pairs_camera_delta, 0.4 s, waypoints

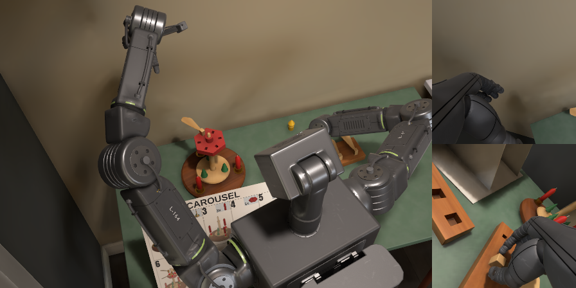R 252 92 1645, 8 60 80, -94 31 -14, 12, tips 13 22 104, 13 56 105, 6 37 63, -8 34 55, -18 33 50. L -166 -213 1226, 6 59 80, 48 69 -54, 81, tips 13 10 103, 18 -89 104, 3 -90 105, -11 -90 102, -24 -88 86. Base. Camera 1439, -6 -59 -80

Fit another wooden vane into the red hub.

R: position x=+0 y=+0 z=+0 rotation rx=+0.0 ry=+0.0 rz=+0.0 grip=-11 thumb thumb_x=-1 thumb_y=+8 thumb_z=+0 index index_x=+0 index_y=-7 index_z=+0 middle middle_x=+0 middle_y=+0 middle_z=-1 little little_x=+1 little_y=+0 little_z=+1 | L: position x=+0 y=+0 z=+0 rotation rx=+0.0 ry=+0.1 rz=+0.0 | base forward=+0 left=+0 turn_left=+0.0
